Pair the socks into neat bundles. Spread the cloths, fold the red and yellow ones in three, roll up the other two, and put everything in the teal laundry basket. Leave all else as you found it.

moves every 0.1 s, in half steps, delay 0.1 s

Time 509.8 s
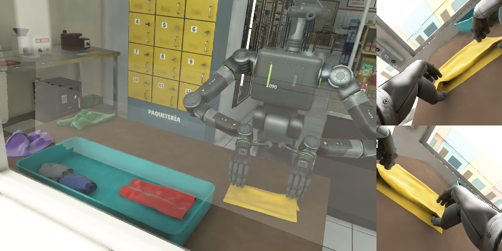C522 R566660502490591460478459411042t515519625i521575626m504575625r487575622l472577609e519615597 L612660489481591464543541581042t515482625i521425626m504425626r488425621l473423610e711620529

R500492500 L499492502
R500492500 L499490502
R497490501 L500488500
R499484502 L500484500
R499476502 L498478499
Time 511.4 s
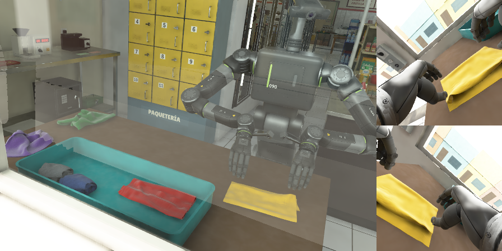C522 R565648498490591460478459411042t515519625i521575626m504575625r487575622l472577609e516609593 L610647486481591464543541581042t515482625i521425626m504425626r488425621l473423610e709616524

R494500494507500500500 L496500488504500498500
R491502484514498497500 L492500476512500493500
R487504472523498494500 L486504459522500489500
R484510467532498492500 L484510453527500485500
R483514464533498494500 L481516453529498486500
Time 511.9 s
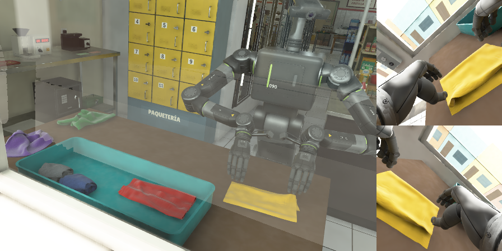C522 R563649494493596472478471407042t515519625i521575626m504575625r487575622l472577609e516606590 L608649480487596474545529585042t515482625i521425626m504425626r488425621l473423610e706614520

R485518468531498494500 L484522460526498486500
R488524475523500494500e515480464 L487526469522498489500
R492528480518500495500 L490528476517498492500
R495528487512500496500 L493526486512498493500
R496520492508500498500 L497520491508498496500
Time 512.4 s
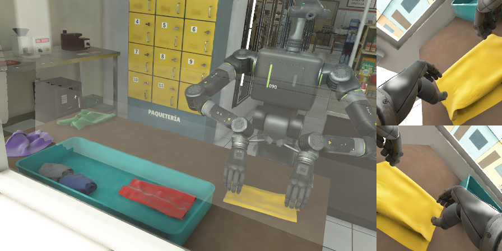C522 R560656488499600494478494403042t515519625i521575626m504575625r487575622l472577609e520600580 L605656472497600495545506589042t515482625i521425626m504425626r488425621l473423610e696613514

R497510498506500499500 L498510496
hold
R499498502
hold
L501498503
R499502502 L501502503
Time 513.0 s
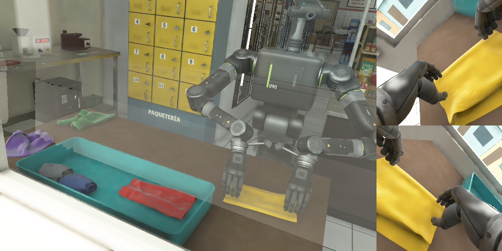C522 R559658487499600498478498402042t515519625i521575626m504575625r487575622l472577609e521601578 L605658471499600497545503589042t515482625i521425626m504425626r488425621l473423610e694613514

R499508502 L500508500
R501510503 L499510502
R501510503 L499510502e499498497
R499510502 L499510502
R499512502 L500510500
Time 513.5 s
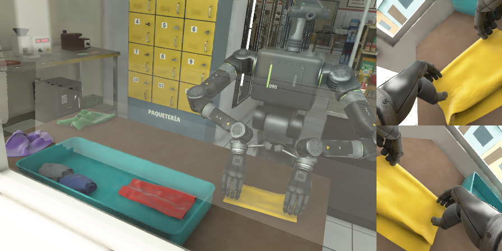C522 R559661487499600498478498402042t515519625i521575626m504575625r487575622l472577609e522602578 L605661471499600497545503589042t515482625i521425626m504425626r488425621l473423610e694614514

R502510501 L499510502
R502510501 L499508502
R501498503 L499498502
L501498503t501499500
hold
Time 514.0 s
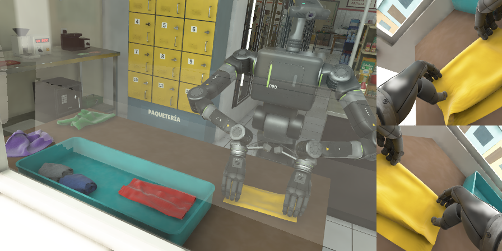C522 R559663487499600498478498402042t515519625i521575626m504575625r487575622l472577609e523603578 L604662471499600497545503589042t514482624i521425626m504425626r488425621l473423610e693614514

hold
Lt501499500
hold
R499498502 Lt501499500
Rt501500499
R499502502 L499502502
R499504502
R500506500 L501502503
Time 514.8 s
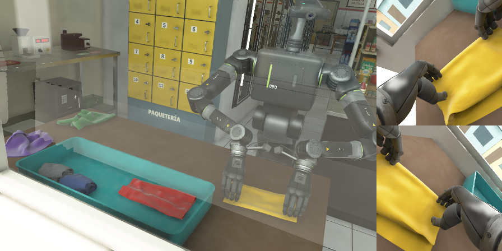C522 R559663487499600498478498402042t515519624i521575626m504575625r487575622l472577609e523603578 L605662471499600497545503589042t515482624i521425626m504425626r488425621l473423610e693614514

R500506500
Rt500501501 L500504500t501499500
hold
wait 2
Rt501504500i500496500m500497500r500496500l500496500 Lt501496500i500504500m500504500r500503500l500501500
Rt501505500i500494500m500495500r500495500l500494500 Lt500495500i500506500m500506500r500504500l500503499
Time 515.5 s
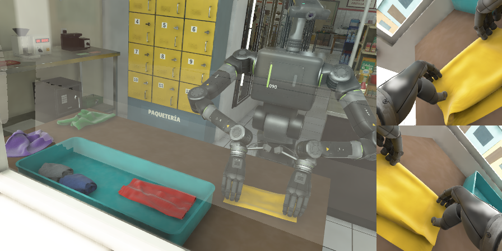C522 R559663487499600498478498402042t514518624i521575626m504575625r487575622l472577609e523603578 L605663471499600497545503589042t515482624i521425626m504425626r488425621l473423610e693614514

Ri500494500m500495500r500495500l500494500 L499504502i500506500r500504500
Rt501505500i500494500m500495500r500495500l500494500 Lt500495500i500506500m500506500r500504500l500504500
Rt500505500i500494500m500495500r500495500l501495500 Li500506500m500506500r500504500l500505500
Rt500506500i500493500m500495500r500495500l501495500 Lt501495500i500506500m500506500r500504500l500505500
R498506503t500506500i500493500m500495500r500495500l500495500 L500506500t501495500i500507500m500506500r500504500l500505500
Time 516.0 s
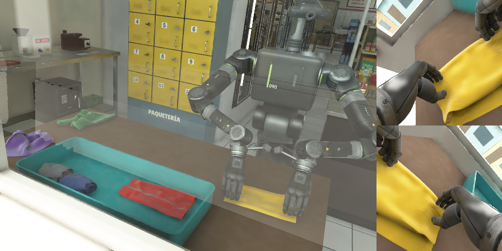C522 R559663487499600498478498402032t515521625i521567626m504568625r487568622l472568609e523603578 L604663471499600497545503589029t514477624i521434626m504433626r488431621l473428609e693614514

Rt501507500i500493500m500495500r500495500l500496500 Lt501495500i500507500m499506500r500504500l500505500
Rt501507499i500492499m500495500r500495500l500496500 Lt501495500i500507500m499506500r500504500l500505500
Rt500508499i500492499m500495500r500495500l500495500 L500504500t501495500i500507500m500506500r500504500l500505500
Rt500507500i500492500m500495500r500495500 Lt501494500i500507500m500506500r500504500l500505500
Rt500505500i500494500m500495500r500494500l500495500 Lt500494500i500507499m500506500r500504500l500505500
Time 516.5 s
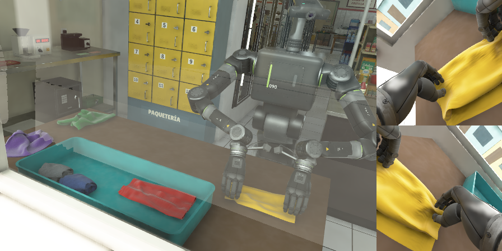C522 R559663487499600498478498402015t515528624i521557626m504560625r487560622l472561609e523603578 L604663471499600497545503589014t515472625i521444626m504443626r488437621l473436609e693614514

Rt500506500i500492499m500495500r500494500l500495500 Lt500494500i500507498m500506499r500504500l500505500
Rt500507500m500494500r500494500l500495500 Lt500493499m500507499r500504500l500505500
Rt500503499m500494499r500494500l500495500 Lt500493499r500504500l500505500
Rm500494499r500494500l500495500 L502506501t500493500r500504500l500505500
Rm500493499l501495500 Lt501497499i500498500m501502499r500506500l500506500
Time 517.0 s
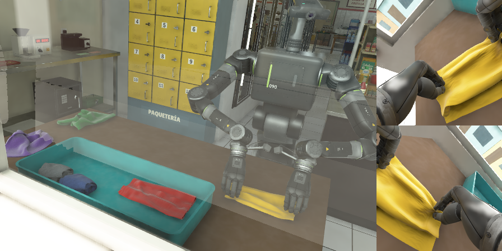C522 R559663487499600498478497402005t515531626i522549625m504554626r487551622l472553609e523603578 L604663471498600497545503589000t515466625i521453624m504451626r488443621l472444609e693614514

Lt502482494i499506497m501506497r500509500l500505500
Rt501519495i499492497m501496497 Lt504470487i498514494m501510495
Rt503532488i498485493m501493495 L500504500t504464481i498518491m501513493
Rt504541481i497481490m501490494 Lt504467483
L502504501t505470484
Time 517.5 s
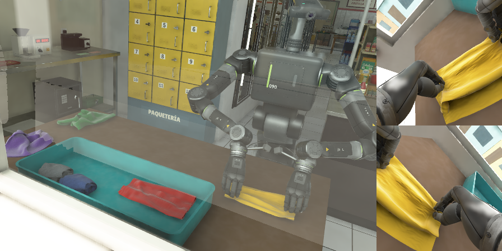C522 R559663486499600498478497402002t516532625i521547625m504551625r487547622l473549609e523603578 L604663471498600497545503589000t515458623i521452625m504454625r488453621l472451609e693614514

Rt504537482 Li498520490
Rt504537481 Lt505470483
hold
L502506501
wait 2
Rt504537482
hold
Rm502491495
hold
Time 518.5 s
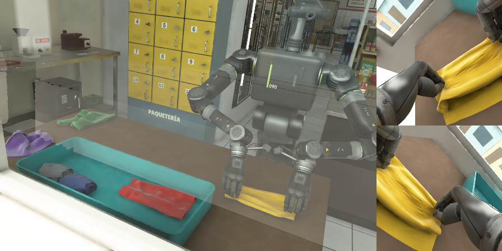C522 R559663487499600497478497402000t516534624i521549625m503549625r487547622l473548609e523603578 L604663470498600497545504589000t515457623i521451625m505454625r488454621l472451609e693614514

hold
hold
hold
R501494506 L504494505501500498500
R502482508500502500500 L504482508501502498500
R502462508i497478489 L505462511501502498500
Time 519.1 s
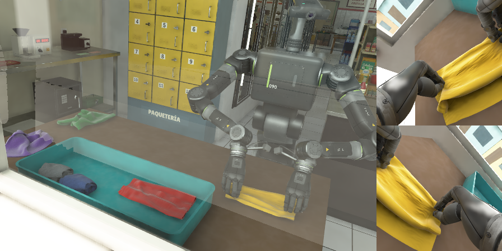C522 R559663487499600498478498402000t517535624i521549625m507549624r487547622l473548609e523603578 L604663471499600497545503589000t515457623i521451625m505454625r488454621l472451609e693614514

R503448509500502500500 L504446512501502498500
R504440512500502500500m498491496 L500440510500504500500
R501442513500504500500 L497442505500504500500
R497440512 L492440504500504500500
R494442513500502500500e483470500 L489440505501506498500
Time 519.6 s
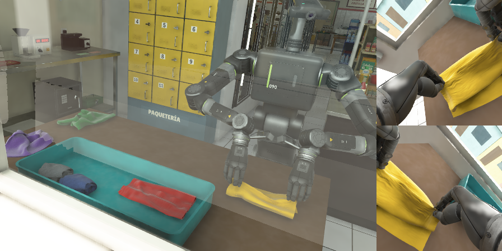C522 R560651489499600497476497403000t517535624i521549625m506549625r487547622l473548609e519599579 L605651473499600498547503588000t514457623i521451625m505454625r488454621l472451609e695610512

R489442512500504500500 L487442505
R487442513 L484442506500504500500
R487444513500504500500 L484444506500504500500
R485444512 L485444504500506500500e485476480
R483446508500504500500 L481446504500506500500
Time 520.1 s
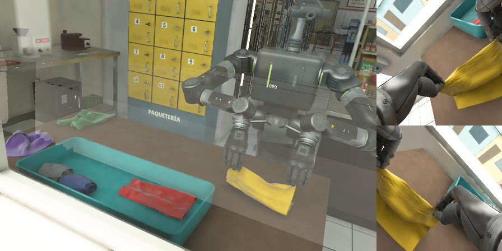C522 R557636492499600497473497404000t516535624i521549625m505549625r487547622l473548609e515592579 L602636473499600498551502586000t514457623i521451625m505454625r488454621l472451609e691605507

R479448505 L477446499500506500500
R476448503500504500500 L472448495
R473450504e486468503 L470448494500504500500
R474454502500504500500 L472456495500506500500
R477460502 L473460494
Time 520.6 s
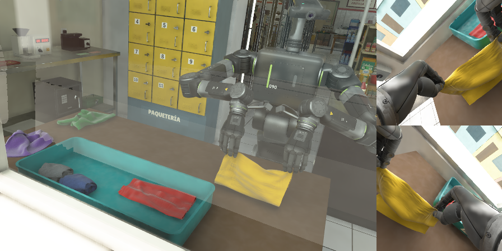C522 R552623493499600497470497405000t516535624i521549625m505549625r487547622l473548609e512586580 L595623473500600498555502584000t515457623i521451625m505454625r488454621l472451609e684600503

R482470502 L479470495500502500500
R487478501500502500500 L485478497500502500500
R494488501 L493488500
R499494502
hold
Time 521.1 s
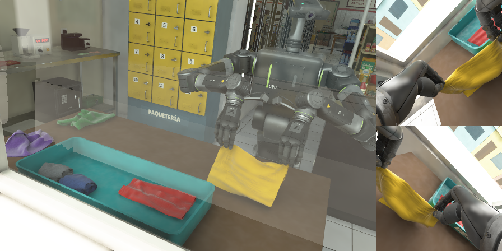C522 R548616493499600497468497405000t516535624i521549625m505549625r487547622l473548609e510582581 L590616471500600498557502582000t515457623i521451625m505454625r488454621l472451609e678597501

hold
hold
hold
hold
R502500504
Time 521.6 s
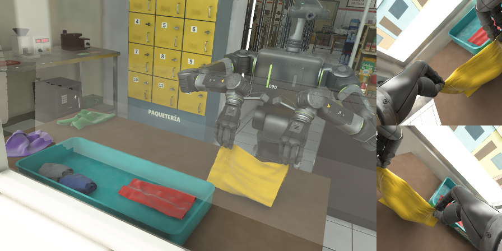C522 R547616493499600498468497405000t516535624i521549625m505549625r487547622l473548609e510582581 L590616471499600498557502582000t515457623i521451625m505454625r488454621l472451609e678597501

hold
hold
hold
hold
hold
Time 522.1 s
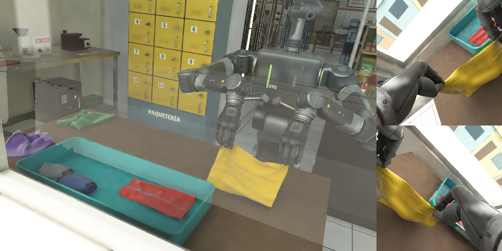C522 R548616493499600498468497405000t516535624i521549625m505549625r487547622l473548609e510582581 L590616471499600498557502582000t515457623i521451625m505454625r488454621l472451609e678597501

hold
hold
R510488507 L508488506
R521478512 L519478511
R536468517503500499500 L534470518
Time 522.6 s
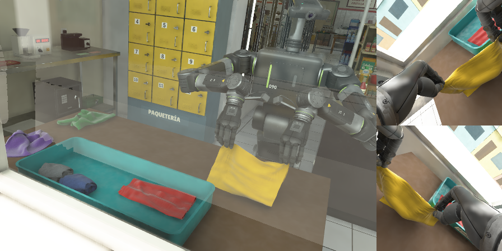C522 R549615493499600498468497405000t516535624i521549625m505549625r487547622l473548609e510582581 L591615472499600498557502582000t515457623i521451625m505454625r488454621l472451609e679597501

R545466523503502499500 L543468522
R550468526 L546468524503500499500
R548476530503502499500 L547474527
R546484531 L546484531
R547490534504502498500 L547492534503500499500
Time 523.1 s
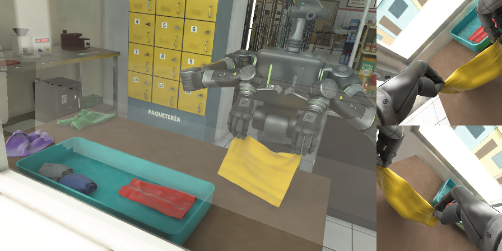C522 R560608499499600500466499406000t516535624i521549625m505549625r487547622l473548609e512579577 L603608477499600499557501582000t515457623i521451625m505454625r488454621l472451609e687594501

R552498540504500498500e514496483 L551498539504500498500e548492511
R556502545506500499500 L555502544505500496500
R551506542506500499500 L550508541505500496500
R541512532507500497500 L541512532505500496500
R520520513 L522518515
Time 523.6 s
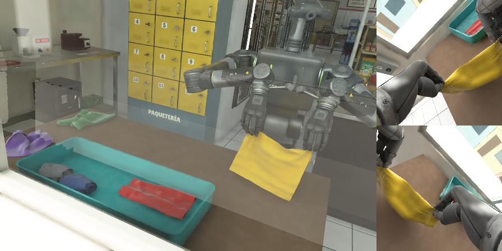C522 R574609509501600503466503406000t516535624i521549625m505549625r487547622l473548609e516579573 L616609487501600503557497582000t515457623i521451625m505454625r488454621l472451609e700593504

R502528497 L502526497502500497500
R489540481 L488540482
R483548472 L482548473
R481554468 L482554466
R480554465 L481554463
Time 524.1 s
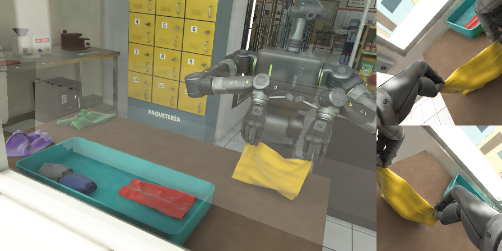C522 R573619505502600505466505406000t516535624i521549625m505549625r487547622l473548609e518584572 L615619483503600504557495582000t515457623i521451625m505454625r488454621l472451609e702596506

R480550465 L480550465499500502500
R482546466 L482544466
R480542465497500501500e504512501 L482542466496500502500
R480540465494500501500e506510499 L479540467
R479538464 L479538464496500502500
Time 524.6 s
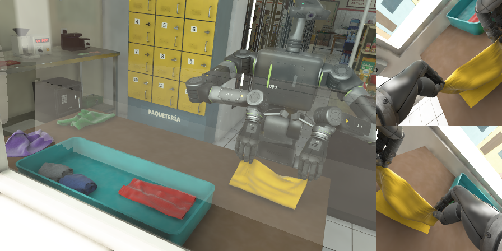C522 R569631497502600505466505406000t516535624i521549625m505549625r487547622l473548609e520589573 L611631475502600504557496582000t515457623i521451625m505454625r488454621l472451609e699602508

R480536465496500502500 L480536462496500502500
R479538464496500502500 L479538464496500502500
R479538464494500501500 L479538464496500502500
R479538464 L479538464496500502500
R479536464 L480536462496500502500
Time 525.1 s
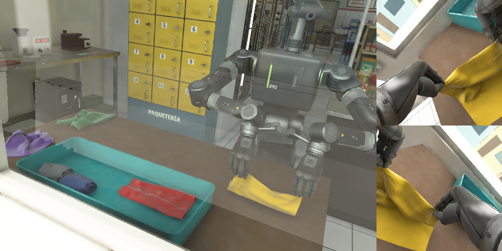C522 R563643485500600501466501406000t516535624i521549625m505549625r487547622l473548609e522593572 L605643463501600501557499582000t515457623i521451625m505454625r488454621l472451609e694605508

R479538464497500501500 L479538464
R480538462 L480538465496500502500
R480538462496500502500 L479538464
R480536465e525506485 L481536463
R481534468496500499500e523504487 L482532466
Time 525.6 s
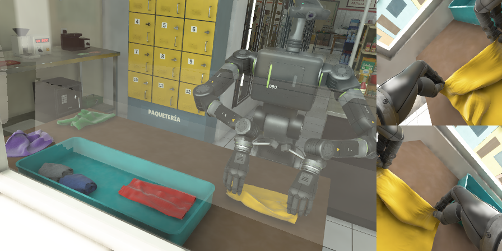C522 R557653475499600500467499406000t516535624i521549625m505549625r487547622l473548609e528596569 L599653453499600499557501582000t515457623i521451625m505454625r488454621l472451609e686609508

R483528472 L485528473498498503500
R487520479497500501500 L486520481
R492512487 L492514487497500501500
R496504495 L494504494
hold
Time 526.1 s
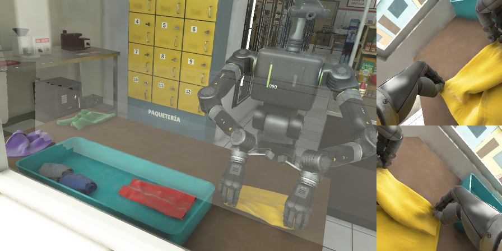C522 R554660469499600498467498406000t516535624i521549625m505549625r487547622l473548609e533598566 L596660446498600498557503582000t515457623i521451625m505454625r488454621l472451609e679610508

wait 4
R497498501
hold
R499496502
hold
hold
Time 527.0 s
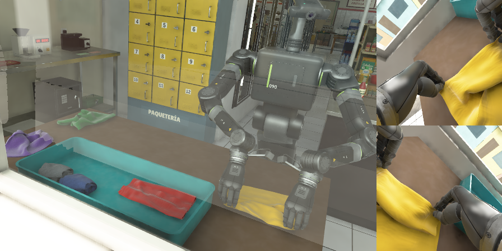C522 R554660468499600498467498406000t516535624i521549625m505549625r487547622l473548609e534598566 L596660446498600498557503582000t515457623i521451625m505454625r488454621l472451609e679610508

hold
Rt503536483i497479489r500501500l499501500 Lt505472485m500509495r500499500
Rt502525490i499490495m499499498r499507501l498507501 Lt503483492i499510495m499501498r499493501l499494501
Rt499503498i500509500m499514501r499518501l498515502 Lt501505500i500491500m499482503r499483502l498485501
Rt498485500i499518500m499519500r499525500l500523500 Lt501522502i500478501m499475501r499475501l500478501
Rt498481500i499521500m500516499r500520500l501519499 Lt501524502i500479500m499477500r501483500l501479499
Rt499483501i499518500m500513500r501511499 Li500483500m500487499r501492499
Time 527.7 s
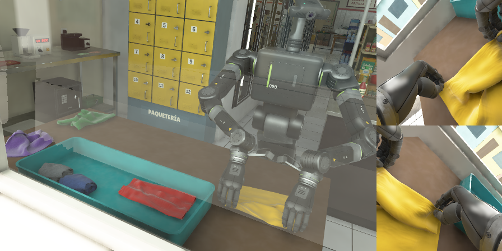C522 R554660468499600498467498406009t516535623i522557625m504561625r486563623l471563611e534598566 L596660446498600498557503582007t515462623i521443625m504439627r487437623l470437610e679610508

Rt500494500i500509500l501506499 Lr501495499l501494499
hold
hold
hold
hold
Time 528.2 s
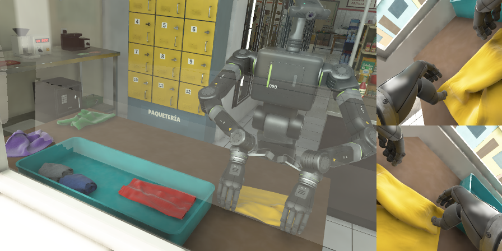C522 R554660468499600498467498406040t515519624i521574625m504574625r487574622l472577609e534598566 L596660446498600498557503582039t515480624i521426625m504426626r488425622l472423609e679610508

L499496502
R499496504 L499494502
R499494504
R499492502 L501492503
R499490502 L501490503
R501490503 L501488503
R501486503 L499486502
